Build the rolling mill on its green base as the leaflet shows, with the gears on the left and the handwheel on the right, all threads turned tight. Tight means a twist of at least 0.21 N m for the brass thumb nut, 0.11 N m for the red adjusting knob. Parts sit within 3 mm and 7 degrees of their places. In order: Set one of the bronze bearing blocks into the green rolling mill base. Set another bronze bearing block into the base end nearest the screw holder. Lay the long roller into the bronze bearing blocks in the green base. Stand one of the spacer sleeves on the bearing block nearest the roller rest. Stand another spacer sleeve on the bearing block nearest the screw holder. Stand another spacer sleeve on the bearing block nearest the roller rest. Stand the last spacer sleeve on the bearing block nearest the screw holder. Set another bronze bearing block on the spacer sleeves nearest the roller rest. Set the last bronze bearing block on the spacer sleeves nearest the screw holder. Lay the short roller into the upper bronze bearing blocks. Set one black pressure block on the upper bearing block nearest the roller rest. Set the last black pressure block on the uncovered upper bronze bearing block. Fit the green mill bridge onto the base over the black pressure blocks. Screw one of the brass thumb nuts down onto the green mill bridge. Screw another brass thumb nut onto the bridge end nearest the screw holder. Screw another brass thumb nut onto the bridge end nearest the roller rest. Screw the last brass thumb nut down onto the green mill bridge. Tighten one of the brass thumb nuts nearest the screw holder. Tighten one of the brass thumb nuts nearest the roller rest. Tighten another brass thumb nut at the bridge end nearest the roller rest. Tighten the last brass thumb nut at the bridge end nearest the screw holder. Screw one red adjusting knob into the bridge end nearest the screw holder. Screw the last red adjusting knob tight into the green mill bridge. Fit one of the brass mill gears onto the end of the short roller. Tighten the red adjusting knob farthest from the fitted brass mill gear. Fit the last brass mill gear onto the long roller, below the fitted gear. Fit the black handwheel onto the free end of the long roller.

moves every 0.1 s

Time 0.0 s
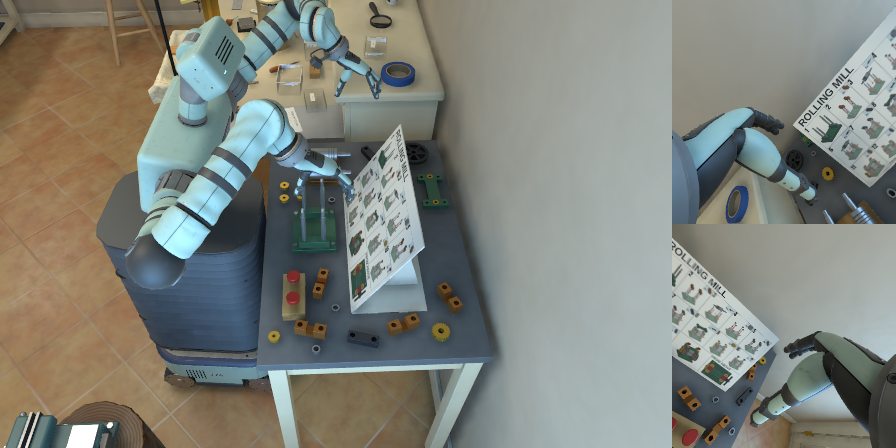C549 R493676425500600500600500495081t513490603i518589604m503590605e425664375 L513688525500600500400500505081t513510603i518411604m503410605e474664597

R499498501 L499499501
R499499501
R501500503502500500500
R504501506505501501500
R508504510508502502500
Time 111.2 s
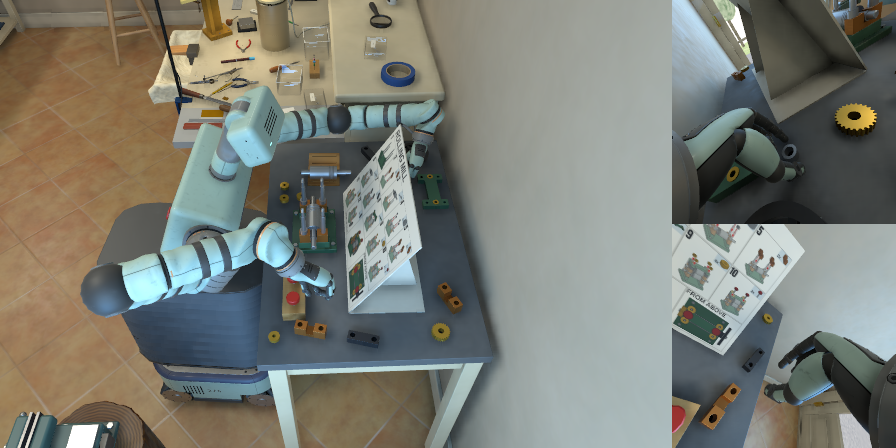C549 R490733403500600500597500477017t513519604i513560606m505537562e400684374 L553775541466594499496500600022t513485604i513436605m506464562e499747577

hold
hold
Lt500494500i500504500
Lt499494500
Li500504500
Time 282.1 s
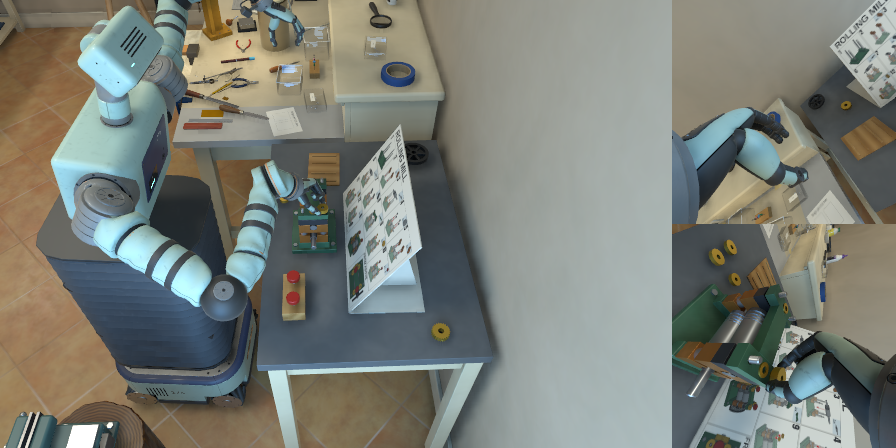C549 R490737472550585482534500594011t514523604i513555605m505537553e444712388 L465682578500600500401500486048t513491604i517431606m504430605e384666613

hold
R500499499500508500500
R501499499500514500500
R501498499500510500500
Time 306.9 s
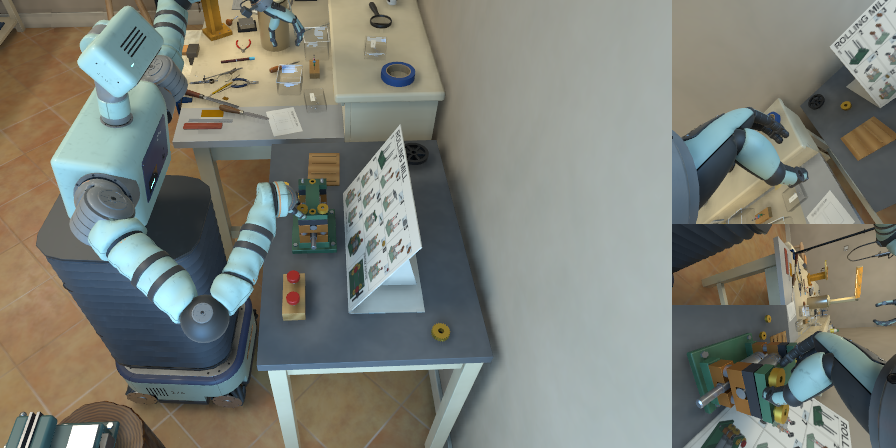C549 R476737471550585518467500594023t513515605i512563605m506537562e436713377 L465682578500600500401500486048t513491604i517431606m504430605e384666613

hold
hold
hold
Rt500505500i500495500
hold
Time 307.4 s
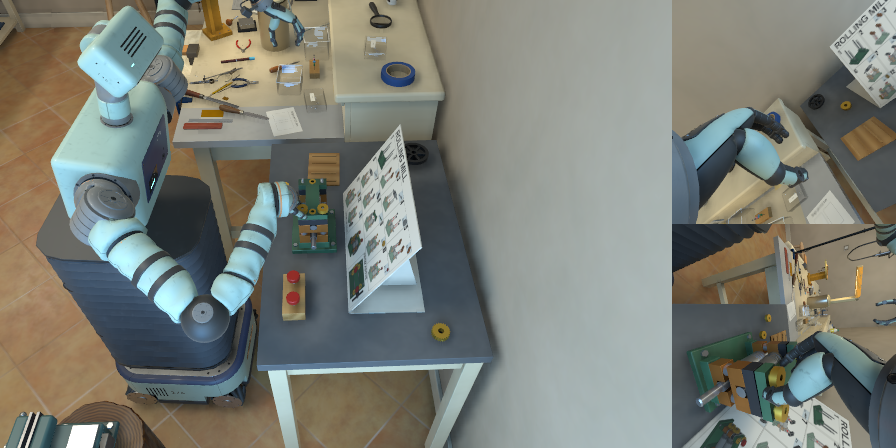C549 R477737471550585517467500595021t513516605i512562605m506537562e436713377 L465682578500600500401500486048t513491604i517431606m504430605e384666613

Rt500505500i500495500
Rt500505500i500495500
Rt500505500i500495500
Rt500503499
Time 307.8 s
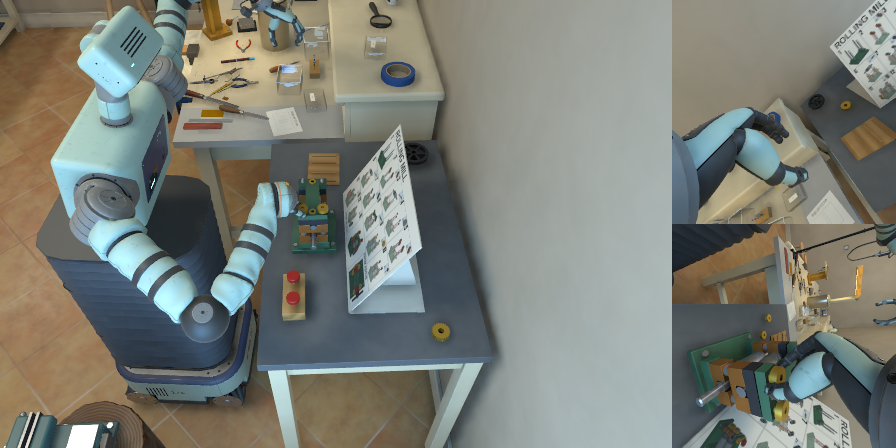C549 R477737471550585517467500595014t513521605i512557606m506537562e436713377 L465682578500600500401500486048t513491604i517431606m504430605e384666613

Rt501518494i503482494m500500499
Rt503532487i506469486m500500497
Rt504537482i507464480
Rm500500497
Rt504538481i508464479m500500497
hold
Rt504537481m500500497
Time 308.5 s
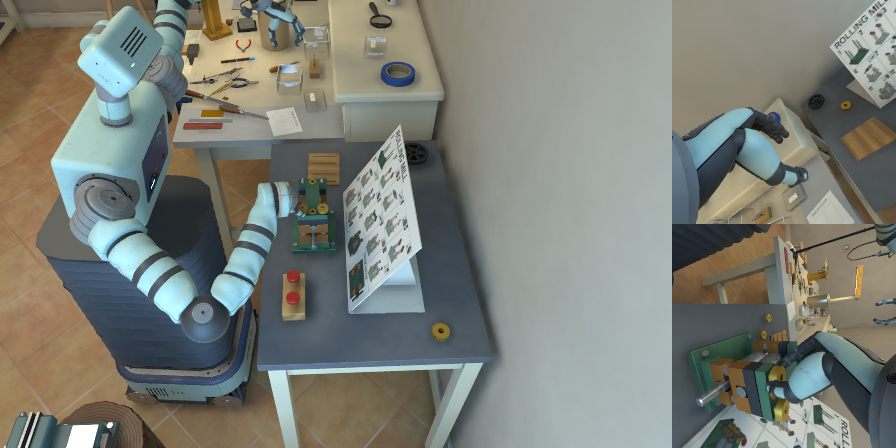C549 R477737471550585517468500595011t513523604i512555605m506537557e436713377 L465682577500600500401500486048t513491604i517431606m504430605e384666613

R498499500499502500500
R498499500499509500500
R498499501500516500500m500500498
R499498501500518500500
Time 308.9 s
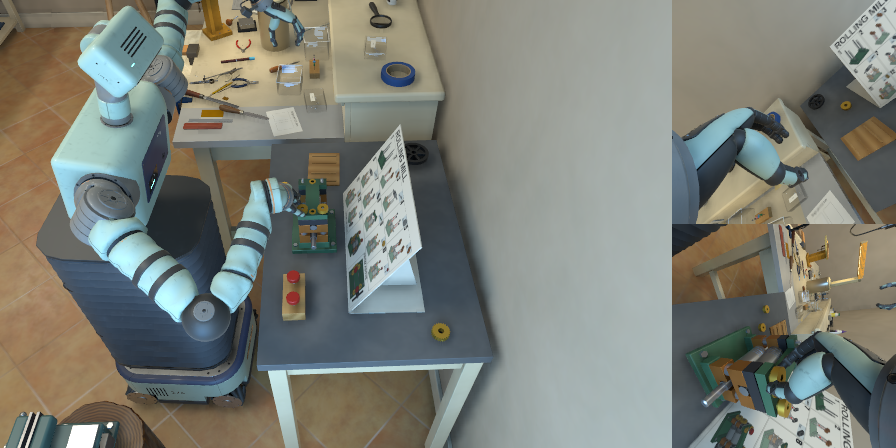C549 R477737471552585508484501599011t512522604i513555605m506537554e436712377 L465682578500600500401500486048t513491604i517431606m504430605e384666613

R499498501500518500500
R499498501500518499500m500501499
R499498500500515499500
R499498500500508500500
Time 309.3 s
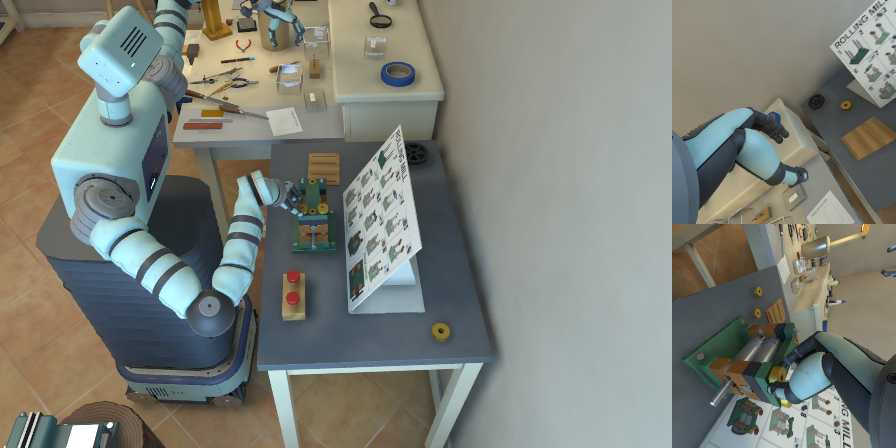C549 R477737471553585496507501600012t511522604i513555605m506538553e438713380 L465682578500600500401500486048t513491604i517431606m504430605e384666613

hold
hold
Rt508538481i507465481
R499498499500503500500
R499498499500511500500
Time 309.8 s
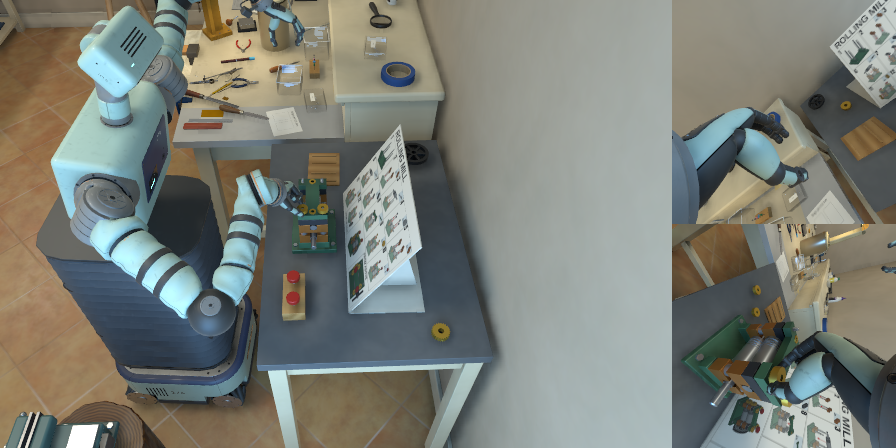C549 R477737471552585495509500600012t511522604i513555605m506538553e438713380 L465682578500600500401500486048t513491604i517431606m504430605e384666613

R499499500500516500500
R499499500500518500500
R499498500500516500500
hold
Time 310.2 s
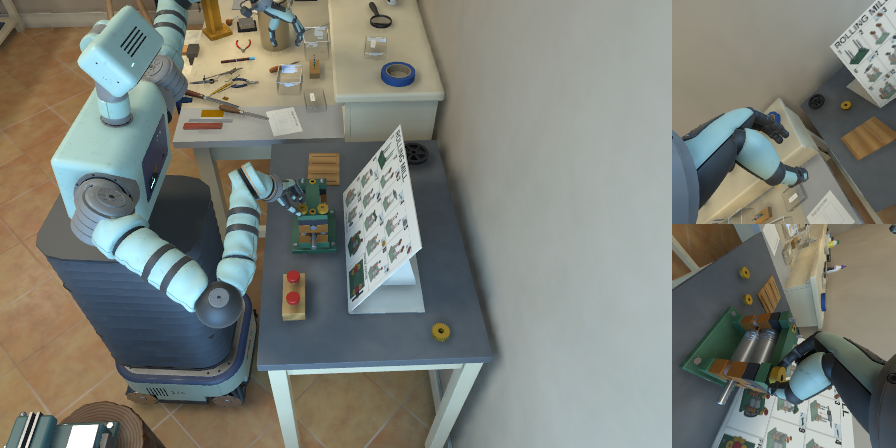C549 R477737471549585483533500594012t510522604i513555605m506538553e442713385 L465682578500600500401500486048t513491604i517431606m504430605e384666613

R499498499499503499500t510538480
hold
hold
R499498499500508500500
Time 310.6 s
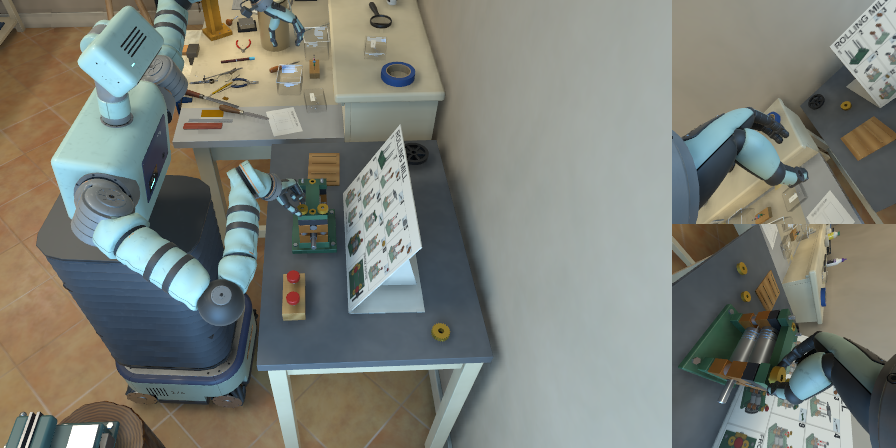C549 R477737471550585481535500594012t510522604i514554605m506538553e442713386 L465682578500600500401500486048t513491604i517431606m504430605e384666613

R500498500500516501500
R500499500499518500500
R499498500499517500500
R499498499500511500500
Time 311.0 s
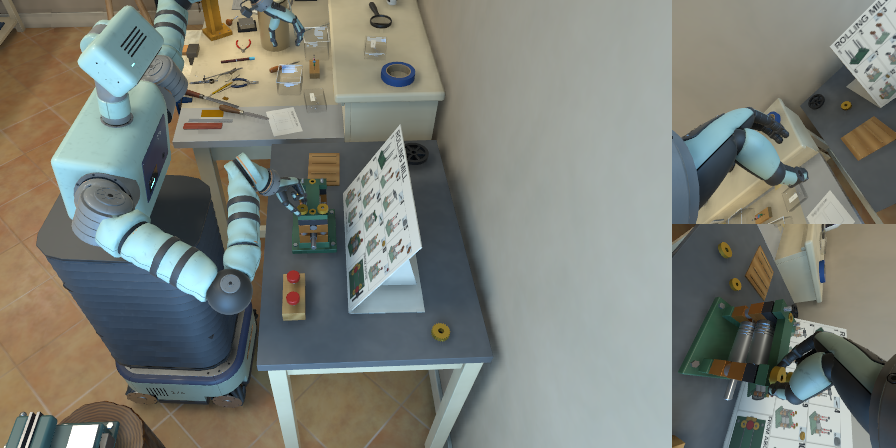C549 R477737472544585471554500584012t509522604i514555605m506538553e446712393 L465682578500600500401500486048t513491604i517431606m504430605e384666613

R499498498500505500500t512539480
hold
Rt506536481
R499499498500500500500t495524486i506466480
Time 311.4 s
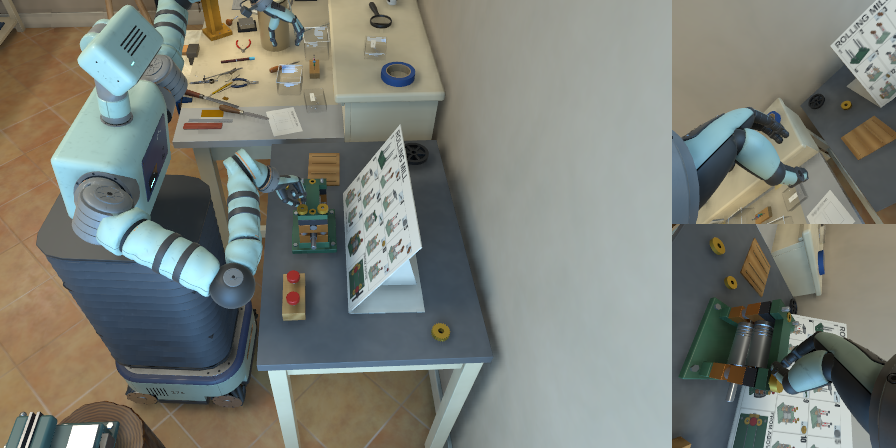C549 R477737473542585468560500580000t522551593i514549604m506538553e447712394 L465682579500600500401500486048t513491604i517431606m504430605e384666613

Rt495505498i506469480
Rt495504499i506470481
Rt496505498
R496498494i507469481
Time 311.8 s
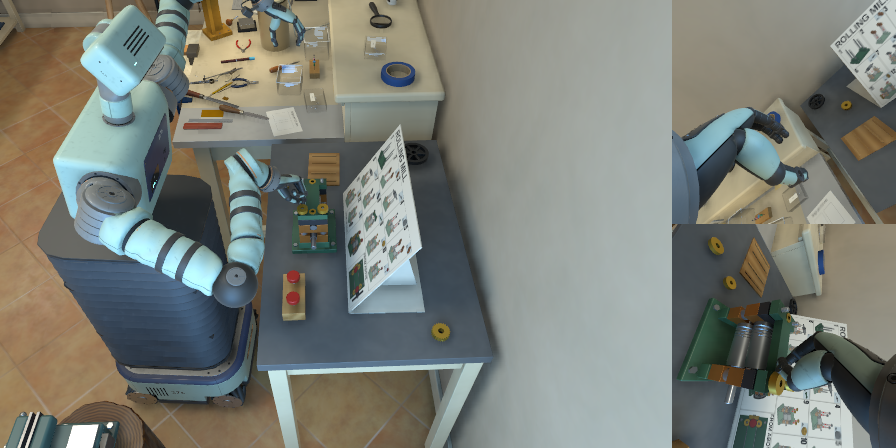C549 R477737473542585469560500580000t521552593i514548604m506538553e447712395 L465682578500600500401500486048t513491604i517431606m504430605e384666613

Rt495505497
Ri507468480
Rt497504497
Rt496499501i505475485m500500501
Rt495481509i501494497m500498503
Rt494468511i499513500m499498506
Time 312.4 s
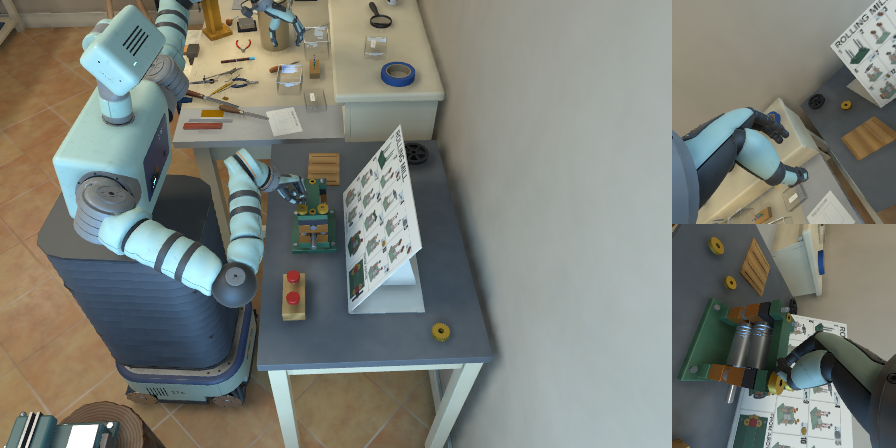C549 R477737473542585469560500580000t521550594i513550604m506537554e447712395 L465682578500600500401500486048t513491604i517431606m504430605e384666613

Rt494466511i499516501m499499507
Rt492462509i499516501
Rt489463505i499507500m500501503
Rt490478500i500501500m500501502
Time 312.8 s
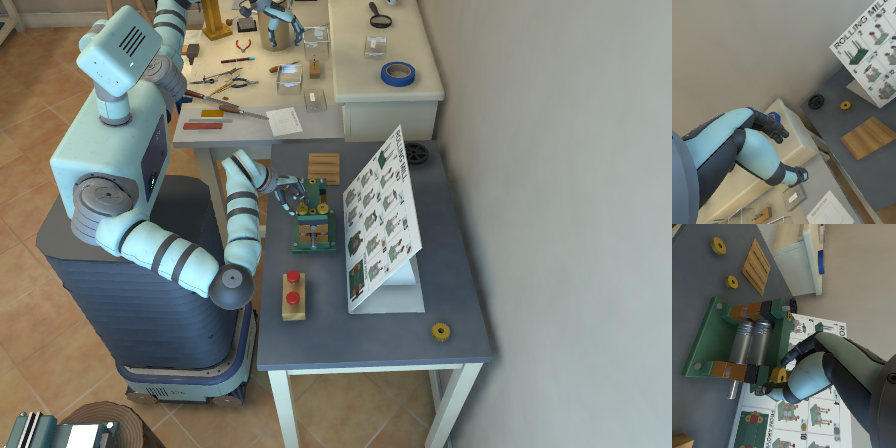C549 R476737472542585468560500580026t515513605i512566605m505536561e447712394 L465682577500600500401500486048t513491604i517431606m504430605e384665613

Rt497498500i500498500
Rt500507500m500500501
Rt502509500i501498500
hold
